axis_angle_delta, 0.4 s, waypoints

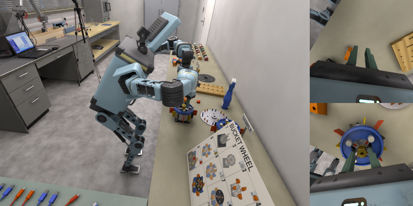R 423 -204 114, -1 -1 -100, 67 -74 0, 36. L 451 83 146, 0 0 -100, 90 44 0, 21. Base. Camera 227 -1066 708, 0 82 -57, 100 2 3

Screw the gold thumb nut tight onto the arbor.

right position: 0.0 0.1 0.0; rotation: 0.05 0.01 1.00 10.6; gripper: 0.0
left position: 0.0 0.0 0.0; rotation: 0.62 -0.50 0.61 0.2
base: 0.0 0.0 -0.1
